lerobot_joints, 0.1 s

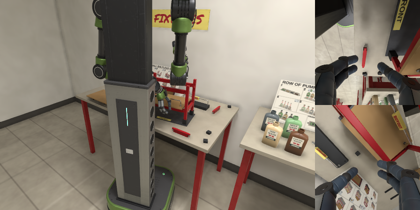R joints -13 0 123 -23 -102 -128, 451 -149 1048, -7 19 -98, -68 71 19, 40, tips 0 -29 145, 12 28 147, -12 28 147. L joints -93 -17 107 -42 -63 -85, 122 -151 890, -6 -39 -92, 96 -28 6, 40, tips 0 29 146, 12 -27 146, -12 -28 147. Torso joints 761. Base. Camera -970 -418 1477, 86 27 -44, 30 -95 1
{"right_j1.pos": -13.2, "right_j2.pos": -0.1, "right_j3.pos": 122.6, "right_j4.pos": -23.5, "right_j5.pos": -102.1, "right_j6.pos": -127.6, "right_grip.pos": 32, "right_thumb_x.pos": 0.0, "right_thumb_y.pos": -28.8, "right_thumb_z.pos": 145.2, "right_index_x.pos": 11.5, "right_index_y.pos": 28.0, "right_index_z.pos": 146.9, "right_middle_x.pos": -11.5, "right_middle_y.pos": 28.2, "right_middle_z.pos": 146.8, "left_j1.pos": -92.9, "left_j2.pos": -17.4, "left_j3.pos": 106.5, "left_j4.pos": -42.0, "left_j5.pos": -62.6, "left_j6.pos": -84.8, "left_grip.pos": 32, "left_thumb_x.pos": 0.0, "left_thumb_y.pos": 29.5, "left_thumb_z.pos": 145.6, "left_index_x.pos": 11.5, "left_index_y.pos": -27.3, "left_index_z.pos": 146.1, "left_middle_x.pos": -11.5, "left_middle_y.pos": -28.2, "left_middle_z.pos": 147.0, "t1.pos": 761.2, "forward.pos": 0.0, "left.pos": 0.0, "turn_left.pos": 0.0}

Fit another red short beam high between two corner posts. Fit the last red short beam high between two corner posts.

{"right_j1.pos": -6.1, "right_j2.pos": 1.8, "right_j3.pos": 118.4, "right_j4.pos": -21.9, "right_j5.pos": -104.8, "right_j6.pos": -115.4, "right_grip.pos": 31, "right_thumb_x.pos": 0.0, "right_thumb_y.pos": -29.3, "right_thumb_z.pos": 145.2, "right_index_x.pos": 11.5, "right_index_y.pos": 27.9, "right_index_z.pos": 146.9, "right_middle_x.pos": -11.5, "right_middle_y.pos": 28.1, "right_middle_z.pos": 146.8, "left_j1.pos": -93.4, "left_j2.pos": -15.4, "left_j3.pos": 104.7, "left_j4.pos": -41.7, "left_j5.pos": -63.8, "left_j6.pos": -85.3, "left_grip.pos": 32, "left_thumb_x.pos": 0.0, "left_thumb_y.pos": 29.4, "left_thumb_z.pos": 145.6, "left_index_x.pos": 11.5, "left_index_y.pos": -27.4, "left_index_z.pos": 146.1, "left_middle_x.pos": -11.5, "left_middle_y.pos": -28.1, "left_middle_z.pos": 147.1, "t1.pos": 761.2, "forward.pos": -0.1, "left.pos": 0.0, "turn_left.pos": 0.0}
